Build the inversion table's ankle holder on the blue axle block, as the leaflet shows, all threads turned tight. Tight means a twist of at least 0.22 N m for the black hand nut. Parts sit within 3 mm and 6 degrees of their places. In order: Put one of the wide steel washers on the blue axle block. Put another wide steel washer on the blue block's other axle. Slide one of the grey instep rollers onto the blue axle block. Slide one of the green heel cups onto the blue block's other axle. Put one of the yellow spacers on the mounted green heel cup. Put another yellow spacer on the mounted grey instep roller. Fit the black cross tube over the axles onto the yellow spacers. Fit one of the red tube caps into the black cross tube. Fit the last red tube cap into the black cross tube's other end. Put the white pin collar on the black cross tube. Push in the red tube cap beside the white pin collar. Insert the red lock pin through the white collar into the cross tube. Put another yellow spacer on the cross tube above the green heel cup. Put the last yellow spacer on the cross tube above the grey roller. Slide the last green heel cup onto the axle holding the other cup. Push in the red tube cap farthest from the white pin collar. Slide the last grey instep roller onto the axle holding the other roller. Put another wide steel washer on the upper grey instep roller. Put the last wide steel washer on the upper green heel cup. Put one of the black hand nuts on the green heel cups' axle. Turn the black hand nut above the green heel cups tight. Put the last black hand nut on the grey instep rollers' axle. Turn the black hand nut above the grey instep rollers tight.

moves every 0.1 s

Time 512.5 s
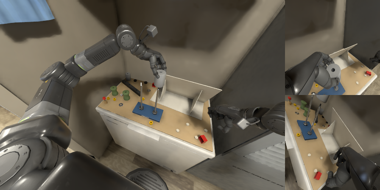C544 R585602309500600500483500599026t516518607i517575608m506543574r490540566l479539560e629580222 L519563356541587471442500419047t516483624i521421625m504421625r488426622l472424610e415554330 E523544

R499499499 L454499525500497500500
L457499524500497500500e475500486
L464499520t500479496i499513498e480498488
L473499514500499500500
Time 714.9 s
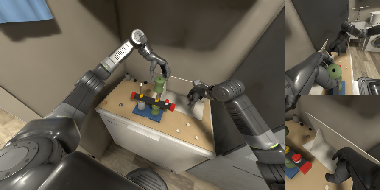C544 R569605346475597506524500597031t516515624i515579625m506543574r490540566l478539559e606595256 L522573355506588453401501489052t516486625i521420625m504419625r487426622l472424609e439566335 E523544

L500525498
L500529499
L499529499500499501500t500478496m500508499e494511497
L499526499
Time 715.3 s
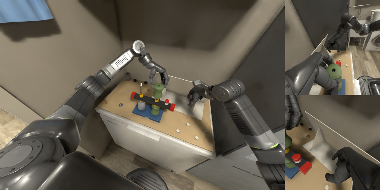C544 R569605346475597506524500597031t516515624i515579625m506543574r490540566l478539559e606595256 L522585355506588453401501489052t516486625i521420625m504419625r487426622l472424609e437572334 E523544

L499519498
L500513498
hold
hold
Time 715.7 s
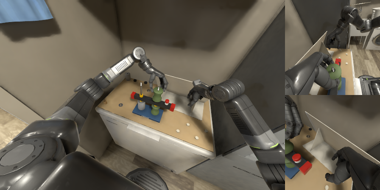C544 R568605346475597506524500597031t516515624i515579625m506543574r490540566l478539559e606595256 L521591355506588453401500488052t515486624i521420625m504419625r487426622l472424609e436575333 E523544

hold
Lt501485498i499510499m501506499
Lt500496500i500503500m500502500
Lt500501500i500499500m500499500r500499500l500499500
L499499499t500501500i500499500m500499500r500498500l500498500
Lt500501500i500498500m500498500r500497500l500497500
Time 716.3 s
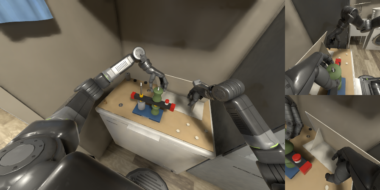C544 R569605346475597506524500597031t516515624i515579625m506543574r490540566l478539559e606595256 L521591355506588453401500488056t515488625i521418626m504417626r487424622l472422609e436575333 E523544

Lt500502500i500498500m500498500r500497500l500497500
Lt500507500i500494500m500494500r500492500l500492500
Lt500508500i500492500m500492500r500487500l500488499
Lt500506500i500495500m500495500
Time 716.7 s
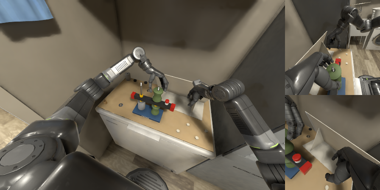C544 R569605346475597506524500597031t516515624i515579625m506543574r490540566l478539559e607595257 L521591355506588453401500488070t515495625i521411626m504410626r487414622l472411609e436575333 E523544

Lt500502500m500499500
hold
hold
L500498501
L499497509
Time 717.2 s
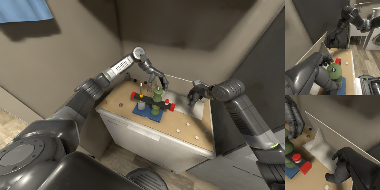C544 R569605346475597506524500597031t516515624i515579625m506543574r490540566l478539559e607595257 L521591356506588453401500488071t515496625i521411626m504410626r487410622l472409608e436575333 E523544

L497496519501500500500
L491494529504500500500
L483492534507500500500
L474489533512500501500
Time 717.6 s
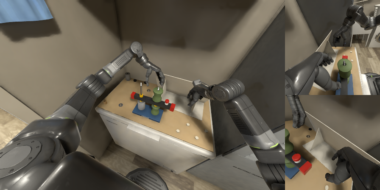C544 R568605346475597506524500597031t516515624i515579625m506543574r490540566l478539559e606595256 L516589369506591459401501488071t515496625i521411626m504410626r487410622l472409608e439571335 E523544

L467489530516500502500
L462492527518500503500
L463500522518501503500
L465516513516501502500e468505491
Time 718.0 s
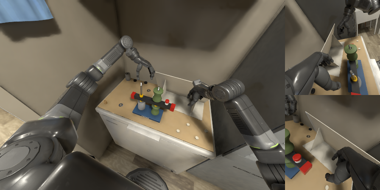C544 R569605346475597506524500597031t516515624i515579625m506543574r490540566l478539559e607595256 L503587380502598481401500489071t515496625i521411626m504410626r487410622l472409608e431567334 E523544

L469531503513500501500e463513487
L474541494509500501500
L480544488507500501500
L485542486505500501500
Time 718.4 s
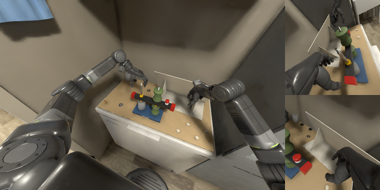C544 R569604346475597506524500597031t516515624i515579625m506543574r490540566l478539559e607595256 L491605379501600496401500489071t515496625i521411626m504410626r487410622l472409608e416574327 E523544

L487537486504500501500
L490528489503500500500
L493518493502500500500
L497509496
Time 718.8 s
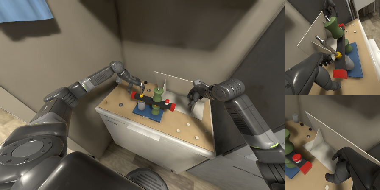C544 R569604346475597506524500597031t516515624i515579625m506543574r490540566l478539559e607595257 L487617376500600500401500489071t515496625i521411626m504410626r487410622l472409608e409579322 E523544

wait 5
L501498499
hold
hold
hold
L502498498
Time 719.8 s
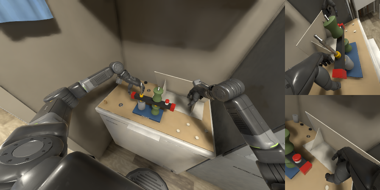C544 R569604346475597506524500597031t516515624i515579625m506543574r490540566l478539559e607595257 L487617376500600500401500489071t515496625i521411626m504410626r487410622l472409608e409579322 E523544

L504498497
L505499497
L505499497
L504498497
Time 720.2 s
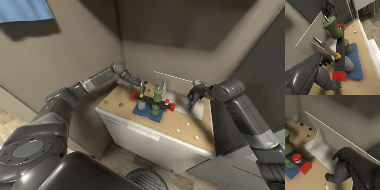C544 R569605346475597506524500597031t516515624i515579625m506543574r490540566l478539559e607595257 L489617375500600500401500489071t515496625i521411626m504410626r487410622l472409608e410579322 E523544

L504498497
L503499497
L503499497
hold
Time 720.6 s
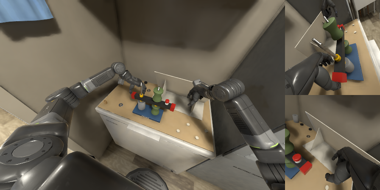C544 R569604346475597506524500597031t516515624i515579625m506543574r490540566l478539559e607595257 L490617374500600500401500489071t515496625i521411626m504410626r487410622l472409608e410579322 E523544

L503499497
hold
L503498498
L503498498
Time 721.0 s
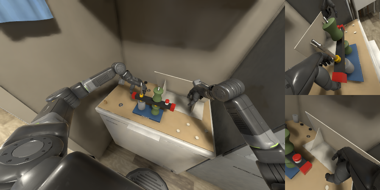C544 R569604346475597506524500597031t516515624i515579625m506543574r490540566l478539559e607595257 L491617374500600500401500489071t514496625i521411626m504410626r487410622l472409608e410579322 E523544

hold
L503499497t501499500
L503499497
L502499498t501498500
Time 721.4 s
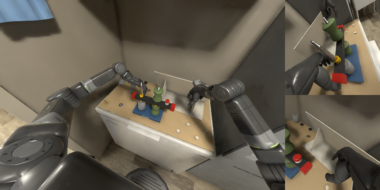C544 R569604346475597506524500597031t516515624i515579625m506543574r490540566l478539559e607595257 L491617374500600500401500489073t514498624i521411626m504410626r487410622l472409608e411580322 E523544

L500498499t502497500
Lt502496500
hold
Lt502496500
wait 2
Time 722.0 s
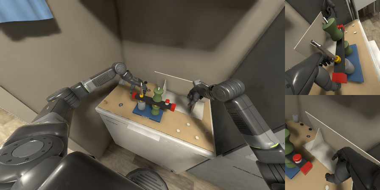C544 R569604346475597506524500597031t516515624i515579625m506543574r490540566l478539559e607595257 L491617374500600500401500489071t515497624i521411626m504410626r487410622l472409608e411579322 E523544

L498499500
L496499501
L496498500t501496501
Lt500499501
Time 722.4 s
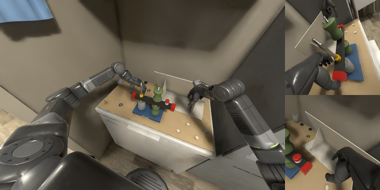C544 R569605346475597506524500597031t516515624i515579625m506543574r490540566l478539559e607595257 L490617374500600500401500489068t516493625i521411626m504410626r487410622l472409608e410579322 E523544

Lt499502500
hold
hold
hold
R495497496 L500494499499497500500
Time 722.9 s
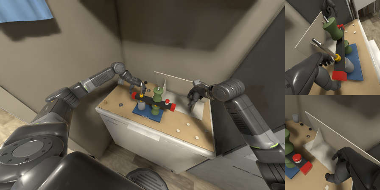C544 R569605346475597506524500597031t516515624i515579625m506543574r490540566l478539559e607595257 L489617374500600500401500489070t515496624i521411626m504410626r487410622l472409608e410579322 E523544

R489495493 L500488499497494500500
R483494491 L500480499494491499500
R481494490 L499476499492488498500
R484494491 L498473499492487498500
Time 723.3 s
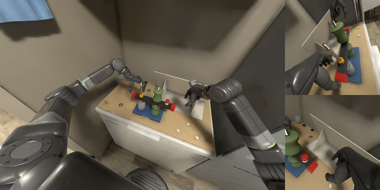C544 R562603343475597506524500597031t516515624i515579625m506543574r490540566l478539559e605595258 L489610374502600492403500477070t515496624i521411626m504410626r487410622l472409608e410577323 E523544

R489495492 L499471499492486498500
R494497495 L499470498491486497500
L499471498491486496500
L498471498491485496500
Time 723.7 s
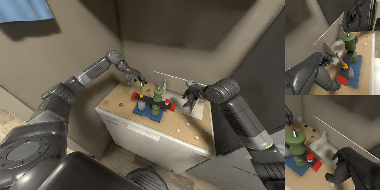C544 R559602342475597506524500597031t516515624i515579625m506543574r490540566l478539559e604596259 L489598374509598481410500457070t515496624i521411626m504410626r487410622l472409608e408573323 E523544

L498471498492485496500
L498471498492486495500
L498471498492486494500
L498470498493485494500
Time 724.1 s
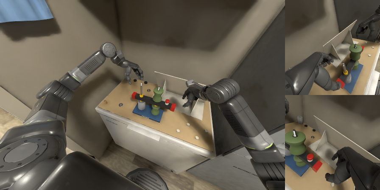C544 R559602342475597506524500597031t516515624i515579625m506543574r490540566l478539559e604596259 L488588373520594473419500441070t515496624i521411626m504410626r487410622l472409608e406570323 E523544

L498471497493486494500
L498473497494487494500e492489497
L498476498495488495500e493491497
L499481498496491496500e496496498
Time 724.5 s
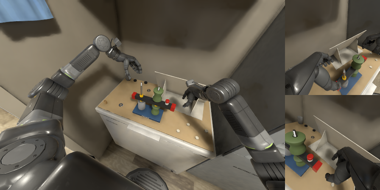C544 R559602342475597506524500597031t516515624i515579625m506543574r490540566l478539559e605596259 L488575373535589470434500425070t515496624i521411626m504410626r487410622l472409608e403566321 E523544

L500487498497494497500e498498499
L500493498
L500497499500499499500
hold
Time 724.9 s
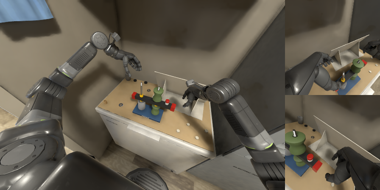C544 R559602342475597506524500597031t516515624i515579625m506543574r490540566l478539559e605595259 L487572373539587469439500421070t515496624i521411626m504410626r487410622l472409608e402566321 E523544

L501499498500500500500
L501499498
B500500499
B503501491
B507502475
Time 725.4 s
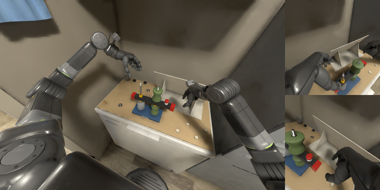C544 R559601342475597506524500597031t516515624i515579625m506543574r490540566l478539559e605595259 L488572373539587469439500421070t515496624i521411626m504410626r487410622l472409608e402566321 E523544

B513503458
B517503444
B519504436
B520504433
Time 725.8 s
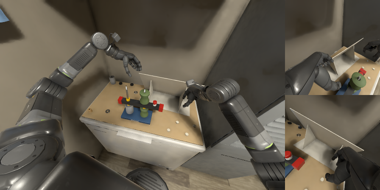C544 R559602342475597506524500597031t516515624i515579625m506543574r490540566l478539559e604595260 L488572373539587469439500421070t515496624i521411626m504410626r487410622l472409608e400566317 E523544

B520504435
B517503443
B513503455
B508502472
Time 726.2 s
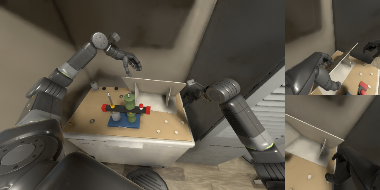C544 R559602341475597506524500597031t516515624i515579625m506543574r490540566l478539559e604595258 L487572372539587469439500421070t515496624i521411626m504410626r487410622l472409608e401566318 E523544

B503501489
hold
hold
hold
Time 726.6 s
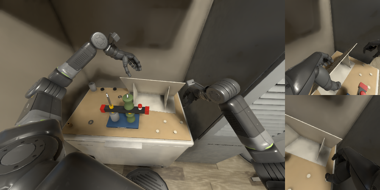C544 R559601342475597506524500597031t516515624i515579625m506543574r490540566l478539559e605596259 L487571372539587469439500421070t515496624i521411626m504410626r487410622l472409608e402566321 E523544

hold
hold
hold
hold
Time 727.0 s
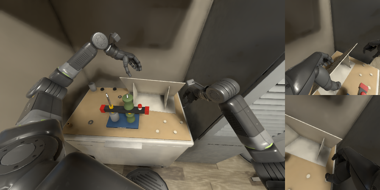C544 R559602342475597506524500597031t516515624i515579625m506543574r490540566l478539559e604595258 L488572373539587469439500421070t515496624i521411626m504410626r487410622l472409608e402566321 E523544

hold
hold
L500499500
L495500506500497500500
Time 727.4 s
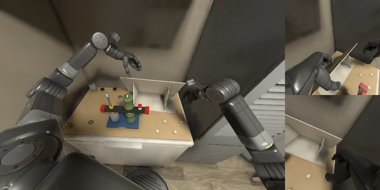C544 R559602342475597506524500597031t516515624i515579625m506543574r490540566l478539559e605595259 L487572373539587469439500421070t515496624i521411626m504410626r487410622l472409608e402566321 E523544

L489500514500493500500
L481502523500488499500
L476503530500484499500
L471505534500482499500
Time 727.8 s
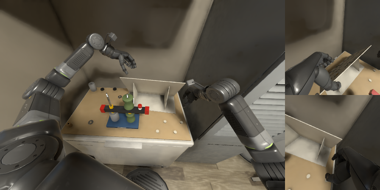C544 R559602342475597506524500597031t516515624i515579625m506543574r490540566l478539559e605595259 L479573384545586477455500411070t515496624i521411626m504410626r487410622l472409608e400566319 E523544

L470506534500482499500
L469510532500481499500
L470512529500481500500
L468515527500481500500
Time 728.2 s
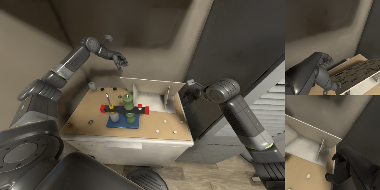C544 R559602342475597506524500597031t516515624i515579625m506543574r490540566l478539559e605595259 L467578397551585488477500403070t515496624i521411626m504410626r487410622l472409608e398566317 E523544

L467517525500481500500
L465518524500481500500
L463517524501481501500
L461515524501481501500e495498496
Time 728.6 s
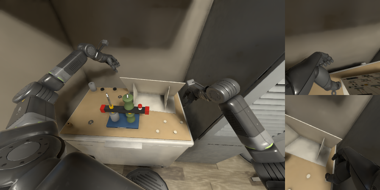C544 R559602342475597506524500597031t516515624i515579625m506543574r490540566l478539559e605595259 L452585409552585502504500400070t515496624i521411626m504410626r487410622l472409608e395567315 E523544

L462514523500482500500
L462513523500482500500
L461516521500481500500
L460518519500481500500
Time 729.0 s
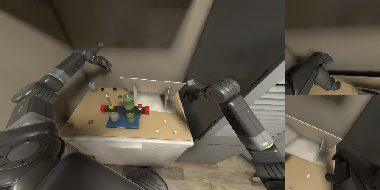C544 R559602342475597506524500597031t516515624i515579625m506543574r490540566l478539559e605595258 L433593421549585517534499406070t515496624i521411626m504410626r487410622l472409608e395567315 E523544

L459520516500481500500
L459522511500481500500
L459523507501481499500
L458524504501481499500
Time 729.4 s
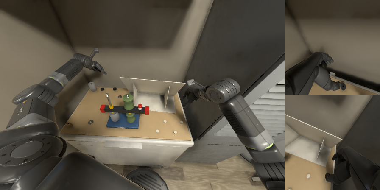C544 R559602342475597506524500597031t516515624i515579625m506543574r490540566l478539559e605595258 L415603426544585530558499419070t515496624i521411626m504410626r487410622l472409608e395569314 E523544

L458524501502481499500
L458524499502482499500
L458523498503482498500
L458523497503482498500e497502497
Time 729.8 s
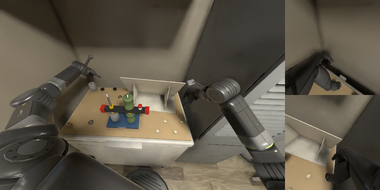C544 R559602342475597506524500597031t516515624i515579625m506543574r490540566l478539559e605595258 L397614427536582544578499437070t515496624i521411626m504410626r487410622l472409608e393572311 E523544

L459522497503482499500e500504498
L462519497503483499500
L467518496503485499500
L474513497503488499500
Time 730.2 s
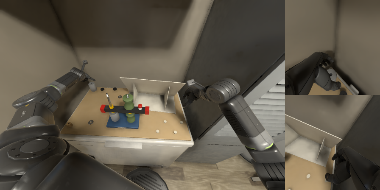C544 R560602342475597506524500597031t516515624i515579625m506543574r490540566l478539559e605596258 L381623427527580554590500456070t515496624i521411626m504410626r487410622l472409608e393574311 E523544

L482508497502491500500
L491503498
L498500498
hold
hold
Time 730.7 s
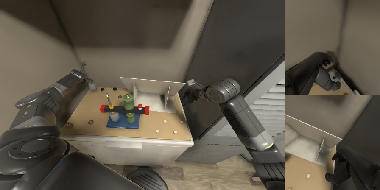C544 R560602342475597506524500597031t516515624i515579625m506543574r490540566l478539559e605596258 L377625426523579557592500462070t515496624i521411626m504410626r487410622l472409608e394575311 E523544

L504504498
L507511497500501500500
L507518498
L503521498501501500500
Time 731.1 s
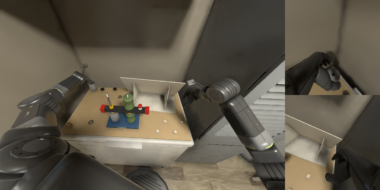C544 R560602342475597506524500597031t516515624i515579625m506543574r490540566l478539559e605596259 L379629426524579556592500461070t515496624i521411626m504410626r487410622l472409608e395577311 E523544

L501519498
L500515498500500500500
L501507499
hold
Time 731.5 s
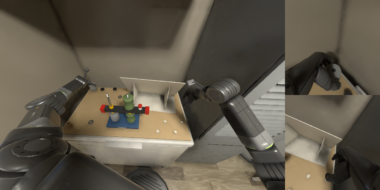C544 R560602342475597506524500597031t516515624i515579625m506543574r490540566l478539559e605596258 L380637426524579556592500460070t515496624i521411626m504410626r487410622l472409608e398581312 E523544

hold
L500498498
hold
L500498498
Lt500494500i500505500m500506500r500505500l500508501
Lt500489500i500510500m500511500r500511500l500513501
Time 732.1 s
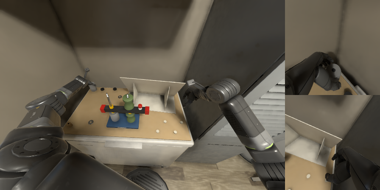C544 R560602342475597506524500597031t516515624i515579625m506543574r490540566l478539559e605596258 L379636426524579556592500460070t515495624i521411626m504410626r487410622l472409609e398581312 E523544

Lt500488500i500511500m500512500r500512500l500513500
Lt500489500i500511500m500511500r500511500l500503500
Lt500495499i500501499m500501499r500504500l500500499
Lt501487498i500503499m500502498l500499500
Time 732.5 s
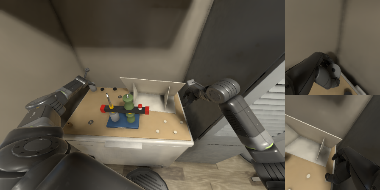C544 R560602342475597506524500597031t516515624i515579625m506543574r490540566l478539559e605596258 L379636426524579556592500460050t515487625i521422626m504421626r487425622l472421609e398581312 E523544

Lt501479496i499507499m501504498
Lt501481497i499509499m501506499
Lt501480497i499513499m501510499r500503500l500503500
Lm500511498r500504500
